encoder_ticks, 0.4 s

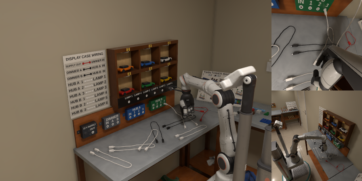R joints 23 11 84 -36 103 -9, 511 -168 81, -45 39 -80, 53 -61 -59, 7, tips 24 47 154, 25 87 157, 9 62 105, -14 57 94, -30 55 84. Torso joints 290. Base. Camera -475 1135 835, 72 -62 -31, -66 -75 -4
2309,2175,3003,1641,3223,1947,7,24,47,154,25,87,157,9,62,105,-14,57,94,-30,55,84,290,0,0,2048

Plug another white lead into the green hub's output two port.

2372,2227,2966,1790,3235,1597,6,24,47,154,25,86,157,9,62,105,-14,57,93,-30,56,84,290,0,0,2048
